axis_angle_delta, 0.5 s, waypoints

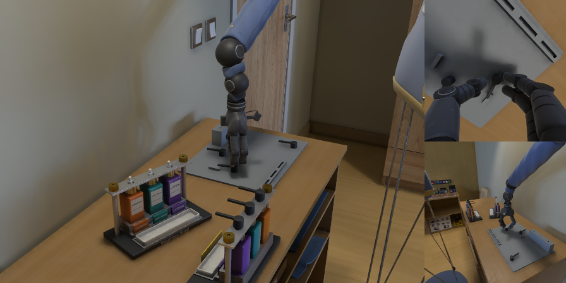R 550 -418 58, -1 -1 -100, -15 99 0, 30, tips 0 -27 176, 15 25 178, -15 25 178. Base. Camera 705 1090 841, -5 -90 -43, -100 5 1

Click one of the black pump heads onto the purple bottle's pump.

position: 0.0 0.0 -2.6; rotation: 0.15 0.02 -0.99 0.5; gripper: 3.0; thumb: 0.0 0.0 0.0; index: 0.0 0.0 0.0; middle: 0.0 0.0 0.0
base: 0.0 0.0 0.0
